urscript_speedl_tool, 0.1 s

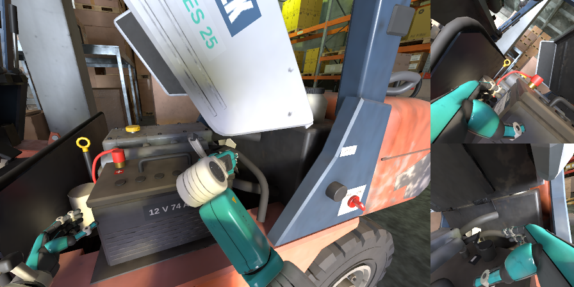R 1 177 388, -35 33 88, 91 -10 40, 63, tips 10 -8 81, 14 68 83, 3 70 82, -8 70 80, -18 68 68. L -242 244 252, 48 -10 87, 88 -1 -48, 47, tips 10 -2 82, 14 -60 83, 3 -60 83, -8 -60 80, -18 -61 71. Head -20 20. Camera 392, 0 35 94, 100 0 0

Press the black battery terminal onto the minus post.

speedl(in_tool([-0.002, 0.032, 0.070, -0.09, -0.23, 0.20]), a=5) # right
rq_move(0) # right
set_thumb([0.000, 0.000, 0.000]) # right
set_index([0.000, 0.000, 0.000]) # right
set_middle([0.000, 0.000, 0.000]) # right
set_ring([0.000, 0.000, 0.000]) # right
set_little([0.000, 0.000, 0.000]) # right
speedl(in_tool([-0.008, 0.000, 0.065, 0.00, 0.00, 0.00]), a=5) # left
rq_move(102) # left
set_thumb([0.001, -0.027, 0.000]) # left
set_index([0.000, 0.013, 0.000]) # left
set_middle([0.000, 0.022, 0.000]) # left
set_ring([0.000, 0.023, 0.000]) # left
set_little([0.000, 0.053, 0.009]) # left
set_head([0.00, 0.00])
